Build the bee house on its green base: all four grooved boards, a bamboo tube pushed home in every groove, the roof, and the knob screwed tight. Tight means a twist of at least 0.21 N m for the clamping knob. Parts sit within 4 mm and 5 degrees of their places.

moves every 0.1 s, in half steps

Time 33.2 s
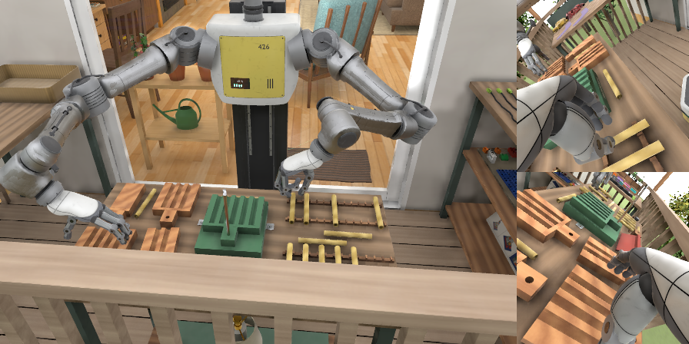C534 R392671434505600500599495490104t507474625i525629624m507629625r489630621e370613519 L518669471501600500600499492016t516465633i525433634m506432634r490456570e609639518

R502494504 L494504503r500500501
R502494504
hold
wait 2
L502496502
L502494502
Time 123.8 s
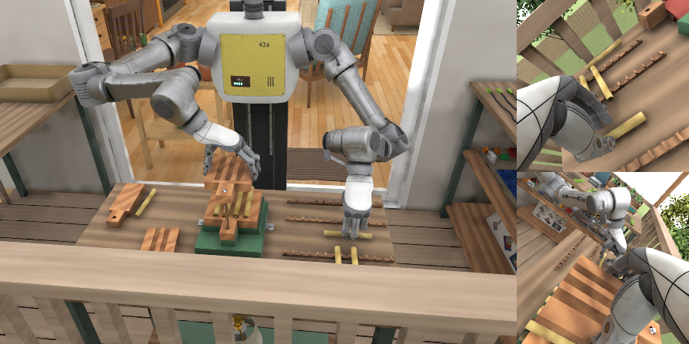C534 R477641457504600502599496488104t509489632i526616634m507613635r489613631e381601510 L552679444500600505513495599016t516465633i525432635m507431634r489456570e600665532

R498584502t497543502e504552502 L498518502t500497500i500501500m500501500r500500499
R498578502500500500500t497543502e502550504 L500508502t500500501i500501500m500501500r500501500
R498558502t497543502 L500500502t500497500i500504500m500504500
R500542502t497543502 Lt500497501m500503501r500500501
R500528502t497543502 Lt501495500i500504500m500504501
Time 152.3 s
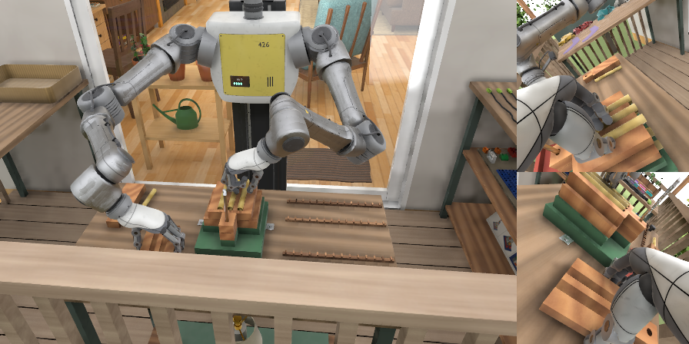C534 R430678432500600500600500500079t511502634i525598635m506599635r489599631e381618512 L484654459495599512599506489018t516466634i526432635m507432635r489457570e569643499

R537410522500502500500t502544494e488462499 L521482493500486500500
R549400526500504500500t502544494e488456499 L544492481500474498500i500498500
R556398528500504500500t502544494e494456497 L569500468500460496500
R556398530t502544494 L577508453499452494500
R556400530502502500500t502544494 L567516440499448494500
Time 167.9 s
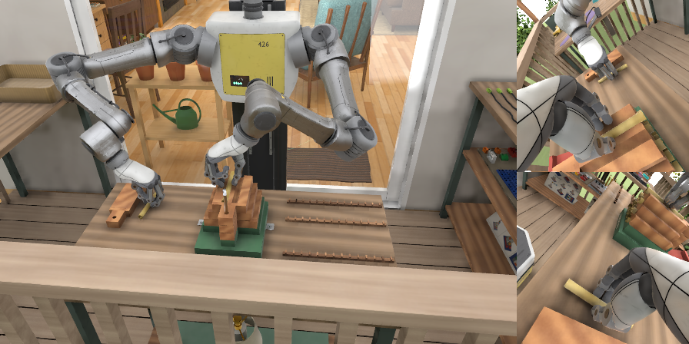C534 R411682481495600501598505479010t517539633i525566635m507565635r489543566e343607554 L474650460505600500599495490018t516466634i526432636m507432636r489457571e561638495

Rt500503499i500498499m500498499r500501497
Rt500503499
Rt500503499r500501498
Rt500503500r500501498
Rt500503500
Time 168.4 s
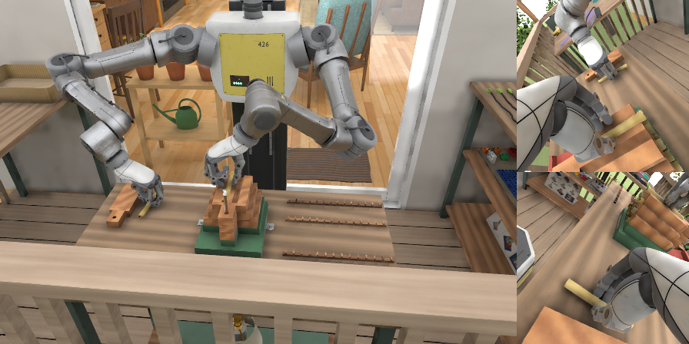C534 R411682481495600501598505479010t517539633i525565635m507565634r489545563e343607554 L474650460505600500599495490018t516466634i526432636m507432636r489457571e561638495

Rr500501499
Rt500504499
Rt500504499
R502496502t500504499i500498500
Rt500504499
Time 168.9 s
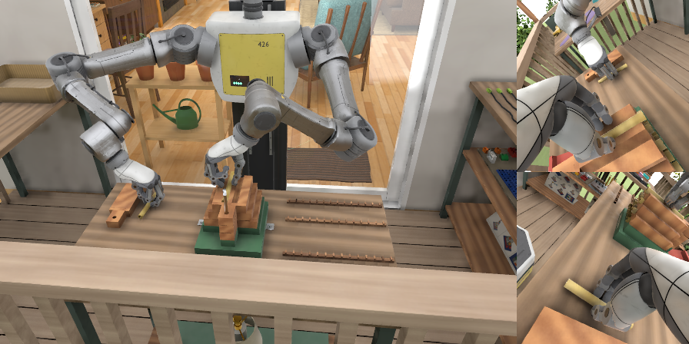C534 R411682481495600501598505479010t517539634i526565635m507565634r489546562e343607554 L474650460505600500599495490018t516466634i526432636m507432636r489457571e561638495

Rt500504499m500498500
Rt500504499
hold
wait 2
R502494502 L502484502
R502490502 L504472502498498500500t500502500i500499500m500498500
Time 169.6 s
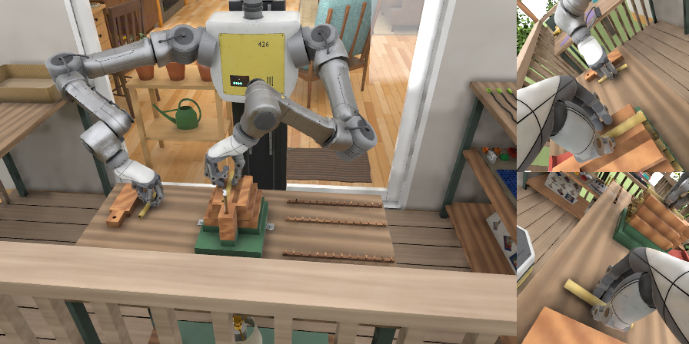C534 R411682481495600501598505479009t517539634i526565635m507565635r489546562e343607554 L474649460505600500599495490018t516466634i526432636m507432636r489457571e561638495

R502478502 L518474498498492500500t499505500i500496500m500495500
R504466502t500505498i499497499m499497499e503486492 L539486493500482500500
R522456495t500505499 L571496486502466500500
R543452491 L596500481502454500500
R569446484500496502500 L612508477502446498500e579530537
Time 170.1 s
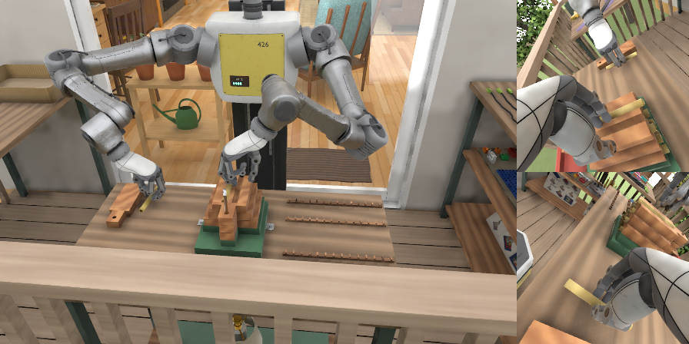C534 R415674480495600501598505479009t517539634i525565635m506564635r489546562e344603552 L487646457505600501599495512027t515471634i526428636m507427636r489457571e572639497

R588442479 L614514474502444498500e575532541
R598440476502496502500 L612522475502444498500e572530544
R598442478502496502500 L607526471502446498500e566526545
R598440478500496502500 L583528456502446498500e538520532
R598440478500496502500 L557526435500446498500e507512511
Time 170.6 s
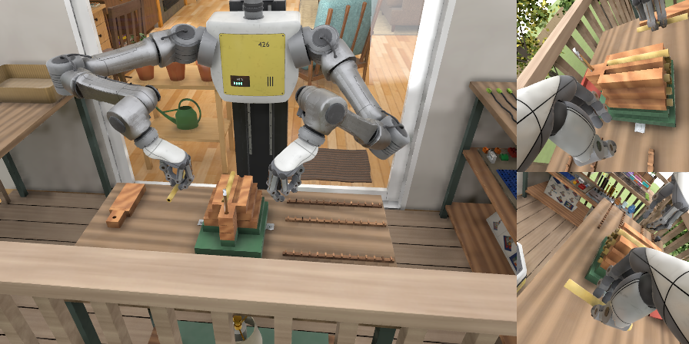C534 R439659474493600502598507483009t517539634i525565635m506564635r489546562e354602535 L513652449504600506581493558027t515471634i526428636m507427636r489457571e589645508

R596440476500496502500 L528528412500446496500e475506491
R596444476500496502500 L508528396502446496500
R600448476500496502500 L499528387500446496500
R604458478500494502500 L497528388500446496500
R604470478500494502500 L497528390498446496500
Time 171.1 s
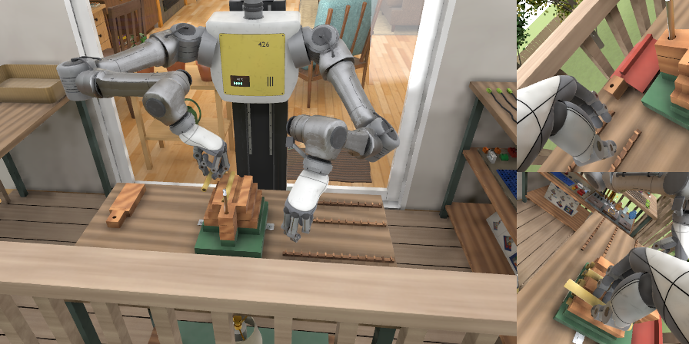C534 R465647467490599503599510487009t517539634i525565635m506564635r489546562e372598516 L517660423503599510544489589027t515471634i526428636m507427636r489457571e578644502

R600482478500496502500t500506498e585494439 L497526394498446498500
R575494483 L497522410498456496500
R547504490500498500500t500505498 L496514434498468496500
R520504498t500505498m500497499 L494504466496482498500
Rt500505498 L495498491
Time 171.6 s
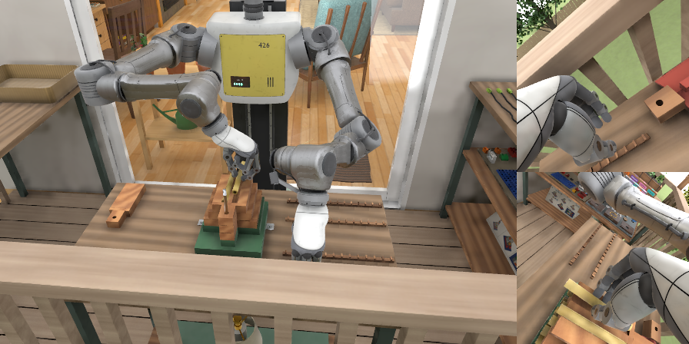C534 R482646463489599504599512490009t517539634i525565635m506564635r489546562e387597506 L518666402501599512511488599027t515471634i526428636m507427636r489457571e563638495

Rt500505498
Rt500505498
Rt500505499
Rt499505499
R498498502t499505499 L496496502
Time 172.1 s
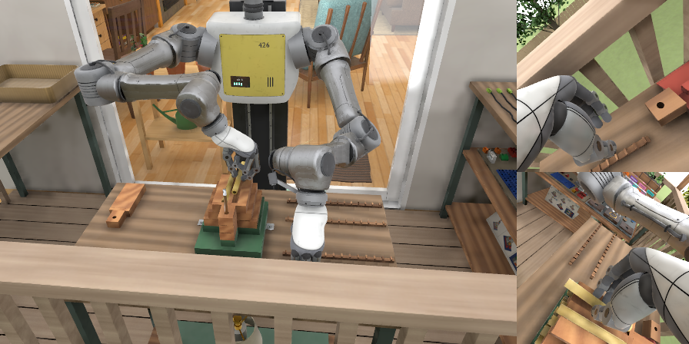C534 R481646463489599504599511490009t517539634i525564635m506564635r489546562e387597506 L517666402501599510511490599027t515471634i526428636m507427636r489457571e563638495

R498498502t499506498 L496496502
Rt499506498
Rt499506498
Rt499505498
Rt499505499
R500502500498498500500t499505499
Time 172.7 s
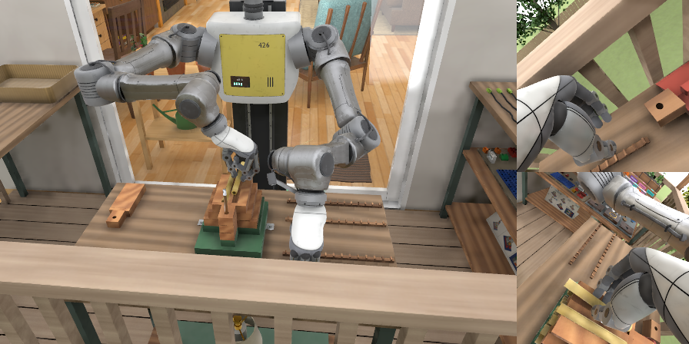C534 R481646463489599504599511490009t517539633i525564635m506564635r489546562e387597506 L517666402501599510511490599027t515471634i526428636m507427636r489457571e563638495

R500512496494496501500t499505499
R499516492494496501500t500503499i500499500m500499500
R499514488496498500500t500500499i500501500m500500501
R499506490498498500500t500499500m500501500
R499502494t500499500i500501500
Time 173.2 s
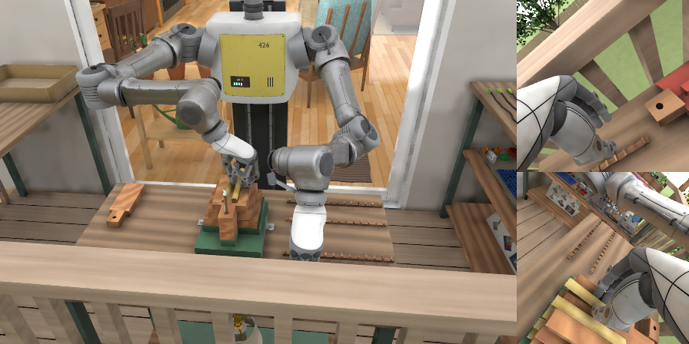C534 R481650460489599500599511492010t517538633i525565635m507564636r489546562e388600506 L517666402501599510511490599027t515471634i526428636m507427636r489457571e563638495

R500496498t500499500i500501500m500501499
R500494502t500497500i500502500m500503500r500499503
R500492502t499496500r500499506
R498494502r500499506
Rr500499506
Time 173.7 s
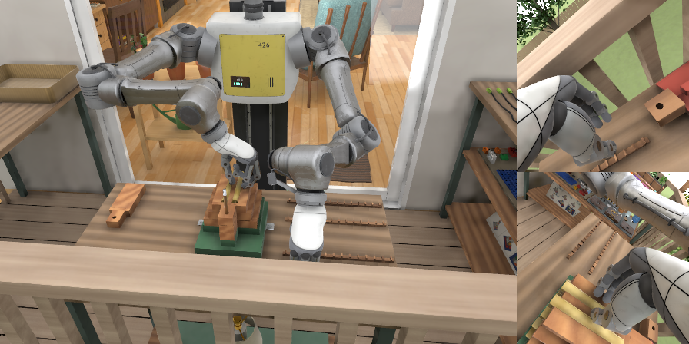C534 R481649460489599500599511492017t516534634i525567635m507567635r489545567e388599506 L517666402501599510511490599027t515471634i526428636m507427636r489457571e563638495

Rr500499504
hold
R500490502
R500478502r500500501
R479476509
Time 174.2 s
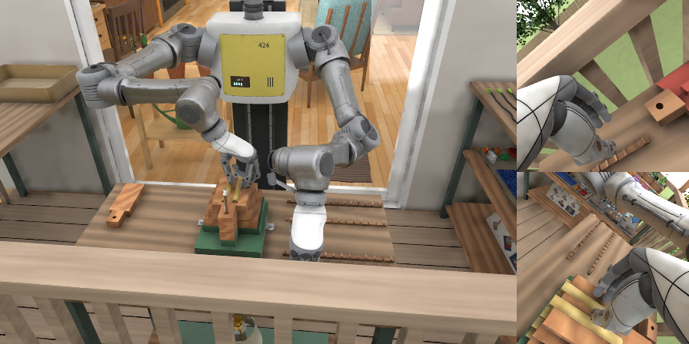C534 R481648460489599500599511492017t516534634i525567635m507567635r489544571e388598506 L517666402501599510511490599027t515471634i526428636m507427636r489457571e563638495

R442484519500502498500
R407496527500502496500
R387504530499502494500e413510561
R385510530e412506569
R385516532502500496500e422508570
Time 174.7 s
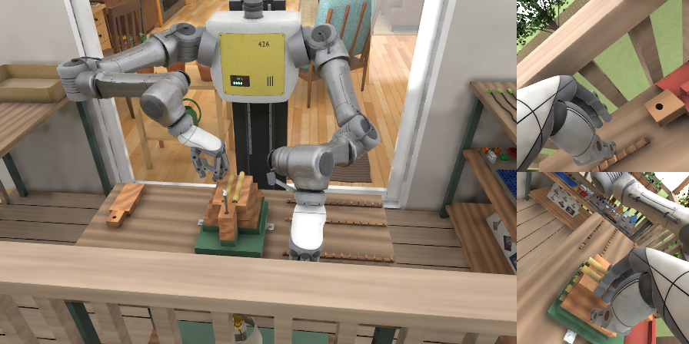C534 R458647465492600499599508491017t516534634i525567635m507567635r489544571e368598519 L516665402501599510511490599027t515471634i526428636m507427636r489457571e563637495

R387524532502500496500e424512575
R387526530502502496500
R389526529
R389526531502500498500
R389526531502500496500
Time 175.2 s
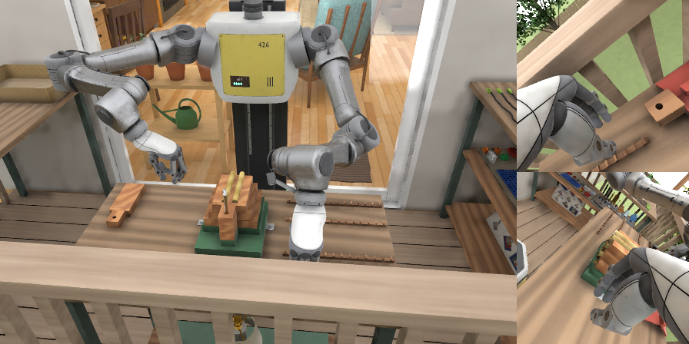C534 R429655473496600499599504490017t516534634i525567635m507567635r489544571e351599540 L516666402501599510511490599027t515471634i526428636m507427636r489457571e563638495

R389526531502502496500
R389526529502502498500e465492565
R389524529502502498500
R401522528
R422518523500500498500
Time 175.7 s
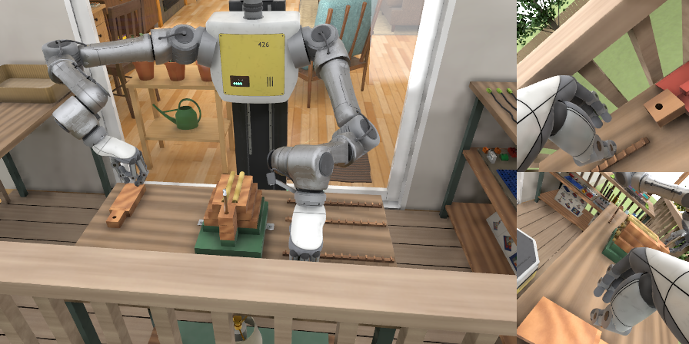C534 R401662480499600500599501489017t516534634i525567635m507567635r489544571e341597559 L516666402501599510511490599027t515471634i526428636m507427636r489457571e563638495

R451510514
R481502506
R496498502
hold
hold
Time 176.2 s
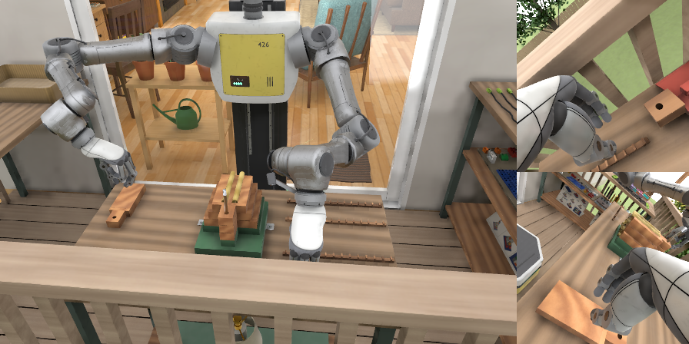C534 R394664482500600500599500489017t516534634i525567635m507567635r489544571e340597562 L516666402501599510511490599027t515471634i526428636m507427636r489457571e563638495

hold
hold
R506494503
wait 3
Rt500499501i500501501
Rt498491502i501513501m500505501r500500501
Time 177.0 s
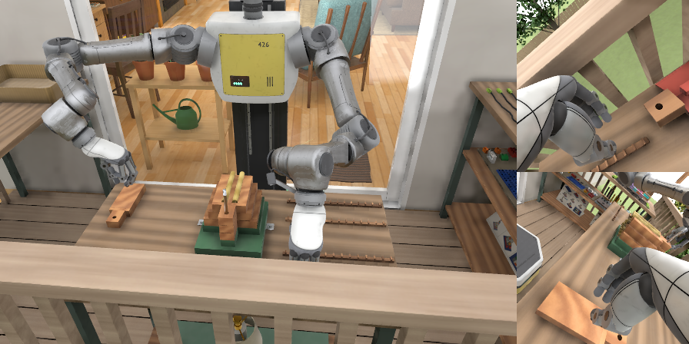C534 R395663482500600500599500489018t516534634i525568635m507567635r489544571e340597562 L516666402501599510511490599027t515471634i526428636m507427636r489457571e563638495

Rt495468502i502538498m501526501r499501514
Rt492446492i501557487m501553492r497526542
Rt492444484i498556479m500562481r498574545
Rt495457479m499548478r498590523
Ri499519486r502568498
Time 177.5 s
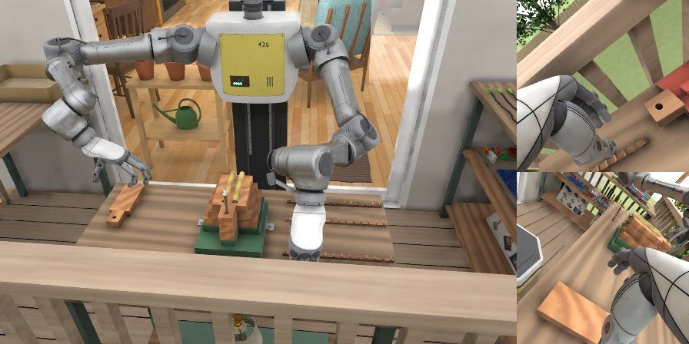C534 R395663482500600500599500489104t507478626i525634618m507633620r486607622e340597562 L516666402501599510511490599027t515471634i526428636m507427636r489457571e563638495

Rt498482488m500510492
Rt498480488r502514492
hold
hold
Rt500497496
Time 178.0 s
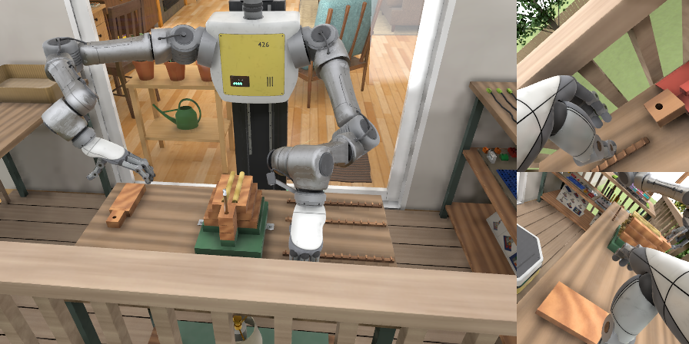C534 R395663482500600500599500489104t506461615i525642612m507643613r489643608e340597562 L516666402501599510511490599027t515471634i526428636m507427636r489457571e563638495

Ri500500501m500499501r500500501
R502512502t500504502i500496504m500495504r500496504
R502532502t501508505i500492507m500492507r500492507
R502542502t501509509i500490509m500490509r500490509
R500542502t501511509i500489510m500489510r500489510
R500528502500500500500t501512507i500489509m500489509r500489509
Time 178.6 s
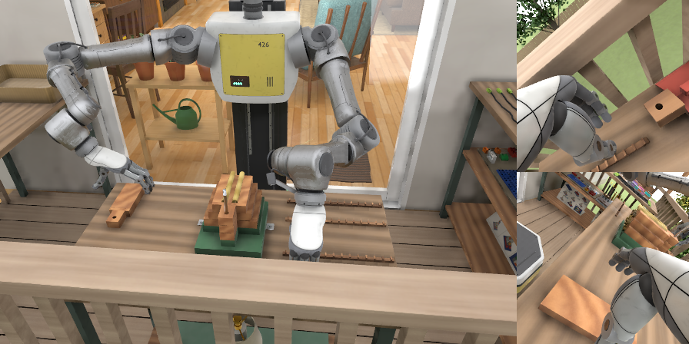C534 R394672482500600500599500489104t507471624i525632621m507632623r489633618e340601561 L516666402501599510511490599027t515471634i526428636m507427636r489457571e563638495

R502510502t501511505i500489509m500489509r500489508
Ri500489508m500489508r500489507
Ri500489507m500489507r500489507
Ri500488506m500488505r500489505
Rt500503501i500488503m500488502r500489503
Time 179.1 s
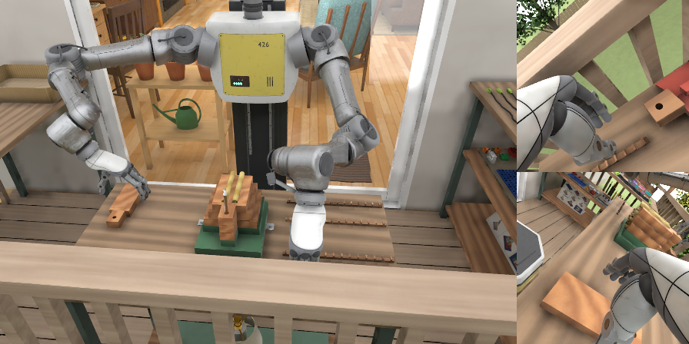C534 R394673482500600500599500489104t508483629i525615634m507614635r489615630e340602561 L516666402501599510511490599027t515471634i526428636m507427636r489457571e563638495

Rt501505503i500488502m500489501r500489501
Rt501506504i500490500m500489500r500490501
Rt501508503m500489500r500490500
Rt501509502i500495499m500496500r500495500
Rt502511502m500496500r500495500
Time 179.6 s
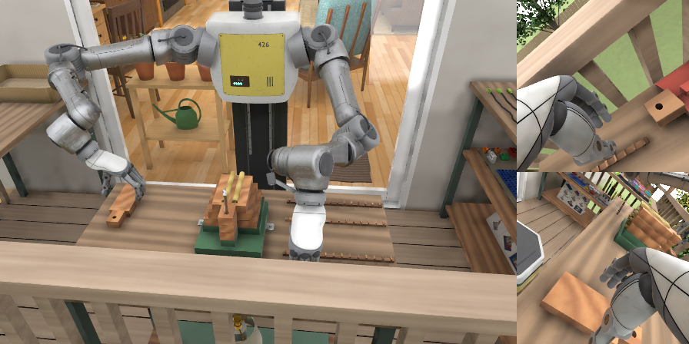C534 R394673482500600500599500489091t509492634i525600636m507598636r489599631e340602561 L516666402501599510511490599027t515471634i526428636m507427636r489457571e563638495

Rt502510500i500496500m500497500r500496500
Rt501507500i500497500
Rt501507500
R502506502t501503500
R502522502t500503500
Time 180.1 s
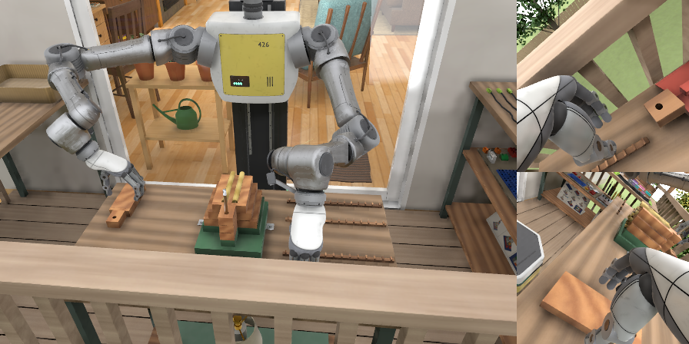C534 R394674482500600500599500489074t511505634i525595636m507595636r489596631e340602561 L516666402501599510511490599027t515471634i526428636m507427636r489457571e563638495

R502532502t500503500e506520485
R500532500t500504500i500497500m500498500r500496500
R502522500t500499500i500501500m500499500r500498500
R502510502t500501500i500497500m500497500r500497500
R502500504t501504500i500495500m500494500r500495500
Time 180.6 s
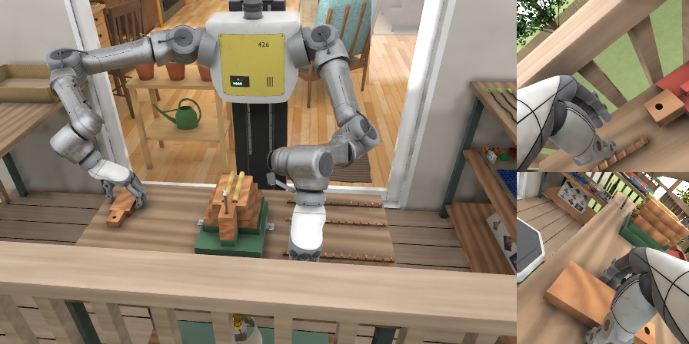C534 R394681482500600500599500489071t511506634i525594636m507593636r489593631e341605560 L516666402501599510511490599027t515471634i526428636m507427636r489457571e563638495

Rt501508500i500491500m500491500r500492500
Rt502510500i500489500m500489500r500489500
Rt502510500i500489500m500489500r500489500
Rt500502500i500498500m500499500r499500500
Rt501520497i499492498m500497498r500498500
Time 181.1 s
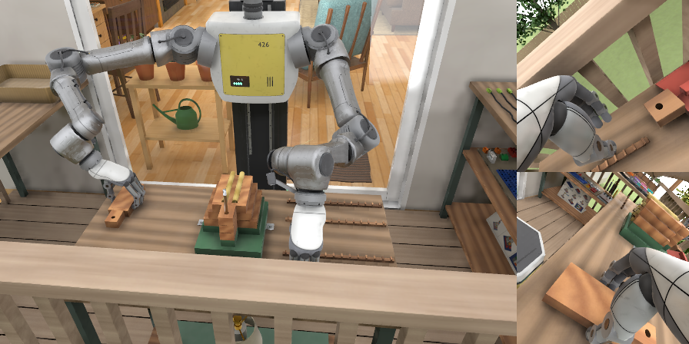C534 R394681482500600500599500489056t512511634i525583636m507583636r489583632e341605560 L516666402501599510511490599027t515471634i526428636m507427636r489457571e563638495

Rt503537492i499485497m500493497r500496499
Rt504543488i498479495m500488496
Rt503541489i498478495r500494499
Rt504542488i498475494m499484496
R508482499t504542488
R516458496t504542488
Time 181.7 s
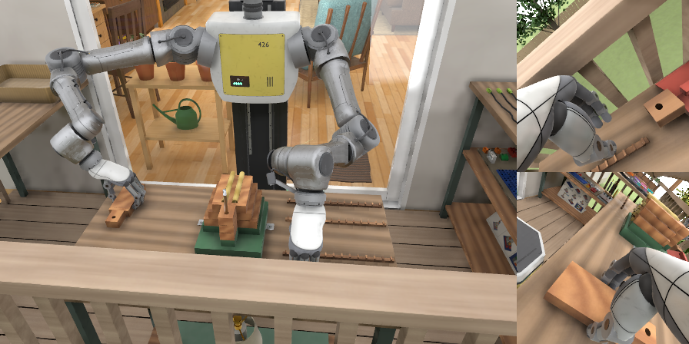C534 R395681482500600500599500489054t513514634i525584635m506584635r489585631e341605560 L516666402501599510511490599027t515471634i526428636m507427636r489457571e563638495

R537440490t504542488
R564436482t504543488
R586436476t504543488m500485497
R591438473t504543488e524498445
R593438473t504543488e529496438
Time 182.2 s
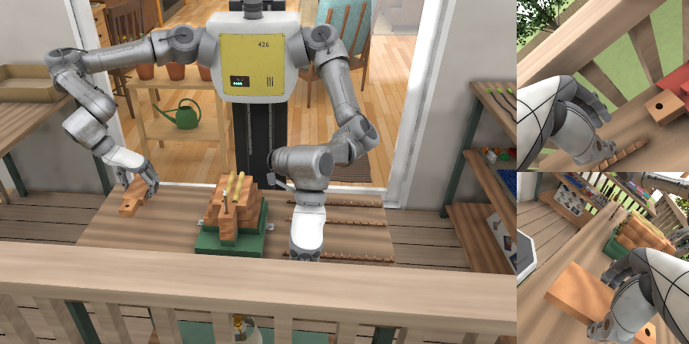C534 R411666477500600500599500489054t513514634i525584635m506584636r489585631e344602552 L516666402501599510511490599027t515471634i526428636m507427636r489457571e563638495

R591438473t503543488e531496438
R592440475t503543488e537500435
R591438473t503543488e539496435
R593438473498498500500t503543488e546490430
R593440473t503543488
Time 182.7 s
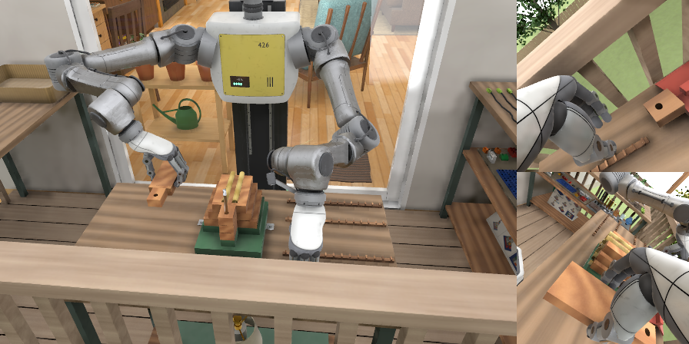C534 R434651469499600500599501489054t513514634i525584635m507584636r489585631e353599536 L516666402501599510511490599027t515471634i526428636m507427636r489457571e563638495

R591436473t503543488
R592438475500500498500t503543488
R591438473t503543488
R591440473t503543488
R595446473t503543488
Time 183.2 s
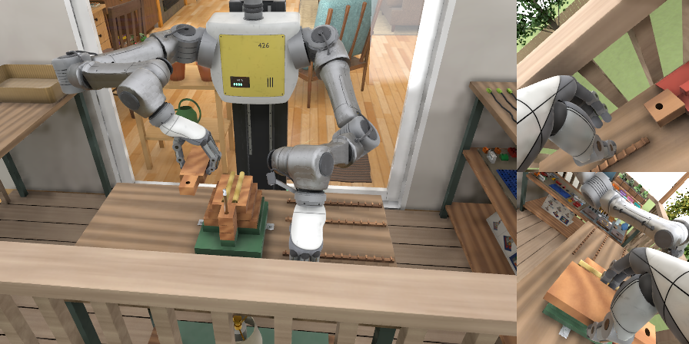C534 R458636461500600500599500490054t513514634i525584635m507584636r489585631e368594519 L516666402501599510511490599027t515471634i526428636m507427636r489457571e563638495

R597456472t503543488e578480440
R588470475t503543488i498476495
R570484480t503543488
R541494489t503543488
R516496498t503543488
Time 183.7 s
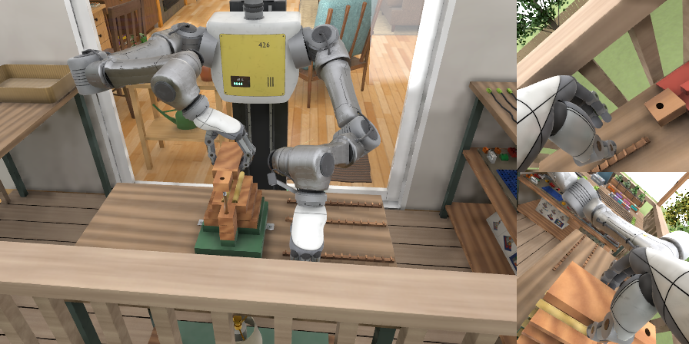C534 R477630455499600501599501490054t513514634i525584635m507584636r489585631e384591508 L517666402501599510511490599027t515471634i526428636m507427636r489457571e563638495

R502496502t503543488
Rt503543488
Rt503543488
Rt502543488
Rt502543488
R498498502t502543488
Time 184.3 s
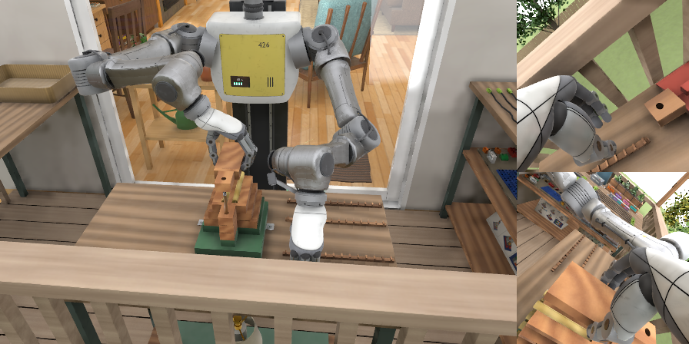C534 R478630455500600500599500490054t513514634i525584635m507584636r489585631e384591508 L517666402501599510511490599027t515471634i526428636m507427636r489457571e563638495

Rt502543488
R498496502t502543488
Rt502543488
Rt502543488
R500498502t502543488
R500500504498498500500t502543488
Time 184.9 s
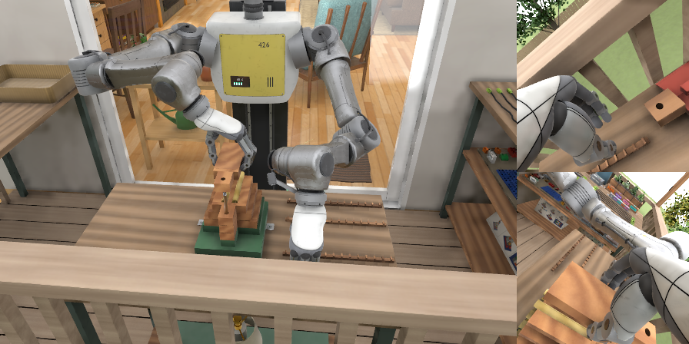C534 R477630455500600500599500490054t513514634i525584635m507584636r489585631e384591508 L517666402501599510511490599027t515471634i526428636m507427636r489457571e563638495

R500504504t502543488
R500506504t502543488
R500508502t502543488
R500512502t502543488
R500514502t502543488
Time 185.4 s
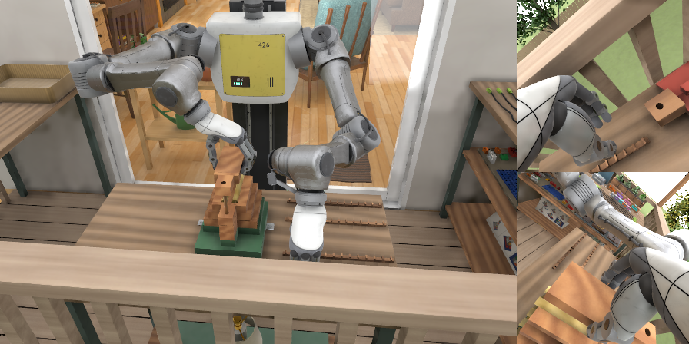C534 R477633455500600499600500491054t513514634i525584635m507584636r489585631e384593508 L517666402501599510511490599027t515471634i526428636m507427636r489457571e563638495

Rt502543488
Rt502543488
Rt501543488r501493499
Rt501543488
R500500502t501543488
R500518502t501543488
R500538502t501543488
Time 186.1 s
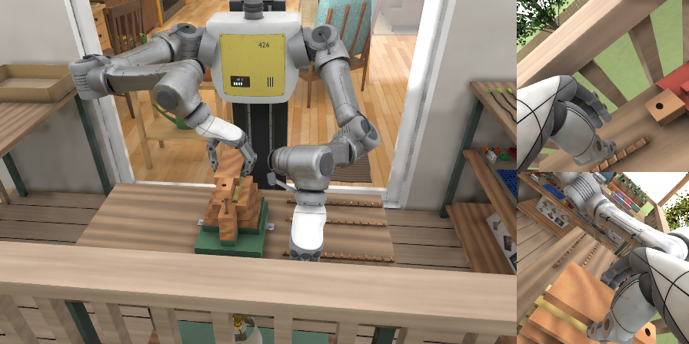C534 R477636455500600499600500491054t513514634i525584635m507584636r489584631e383594508 L517666402501599510511490599027t515471634i526428636m507427636r489457571e563638495

R500552502t501543488
R500552502t501543488
R500544504t501543488
R500530504t501543488
R500522502t501543488e506516497
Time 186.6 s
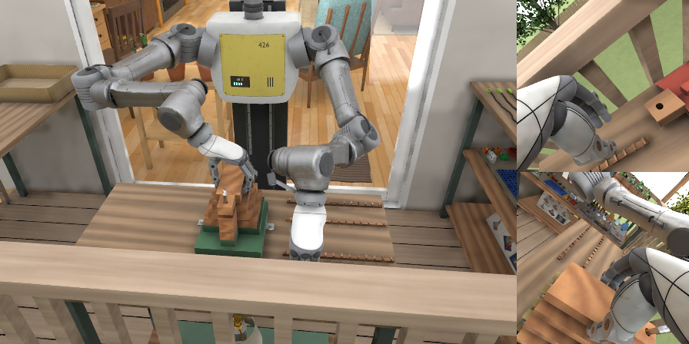C534 R477648455500600499600500491054t513514634i525584635m507584636r489584631e383602508 L517666402501599510511490599027t515471634i526428636m507427636r489457571e563638495

R500518502t500531493i499483497m500489497r500495499e506512497
R500506502500500502500t500509499i500495499m500497499r500499500
R500498504t500499500i500501500m500501500r500501500
hold
Ri500501500m500501500r500501500
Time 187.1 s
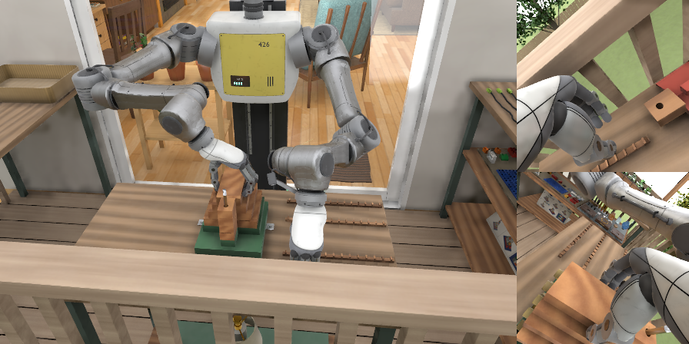C534 R477650455499600500600501491058t512511634i525585635m507586636r489585631e383602508 L517666402501599510511490599027t515471634i526428636m507427636r489457571e563638495

Rt500501500i500501500m500501500r500502500
Rt500498500i500503500m500504500r500504500
Rt499495499i500507500m500507500r500507500
R500496502t499493500i500510500m500509500r500509500
Rt499495500m500507500r500508500
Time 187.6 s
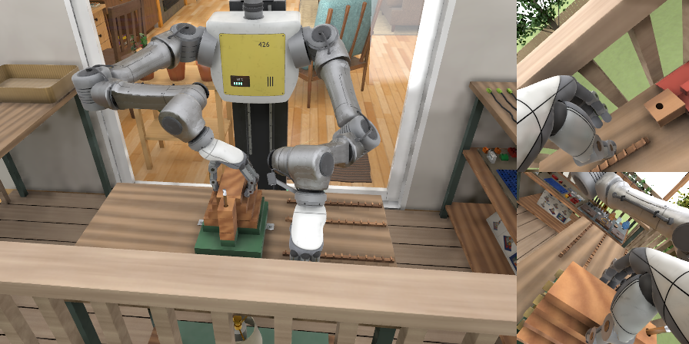C534 R477650455499600500600501491069t512507634i525593635m507593636r489593631e383602508 L517666402501599510511490599027t515471634i526428636m507427636r489457571e563638495

Rt500498500i500504500m500503500r499504500
R500484502t500501500i499500500 L488496503
R502460502i500499500 L468496506
R495448505 L443496509
R479458509 L419496512
